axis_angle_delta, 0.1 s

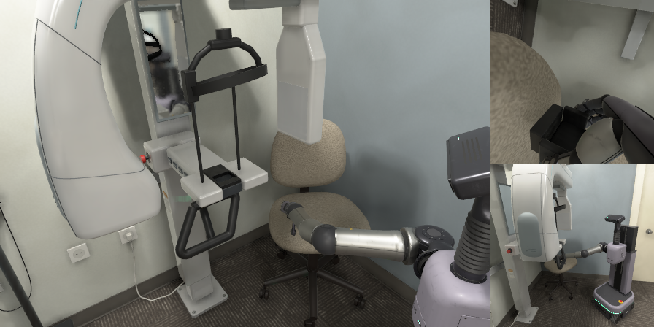R 478 -586 617, -40 -68 -62, 86 -51 0, 63, tips 13 3 105, 17 78 105, 3 79 105, -10 79 102. Camera 405 608 1483, 21 -87 -46, -98 -21 -5

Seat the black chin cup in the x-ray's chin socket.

position: 0.1 0.2 0.6; rotation: 0.08 0.84 -0.54 0.1; gripper: 4.7; thumb: 0.0 2.4 -0.2; index: 0.0 -1.5 0.0; middle: 0.0 -0.8 0.0; ring: 0.1 -0.6 0.0
